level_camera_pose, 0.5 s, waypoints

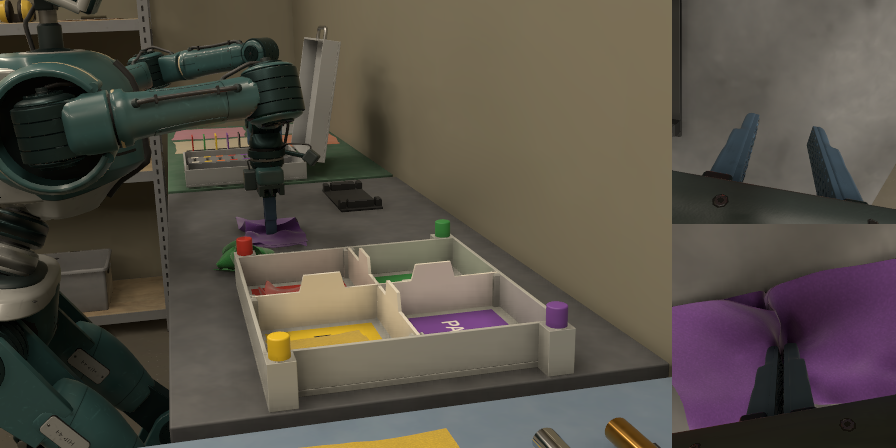R -137 387 1475, 0 100 1, 19 1 -98, 3. L -162 281 1714, -1 100 0, -98 -1 -19, 44. Base. Camera 401, -1 25 97, 100 4 0
R466597619500600501519501402003 L459570679499600500402499481044 B500500500

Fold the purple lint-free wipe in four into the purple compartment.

R466591619500600501519501402004 L460570679499600500402499481044
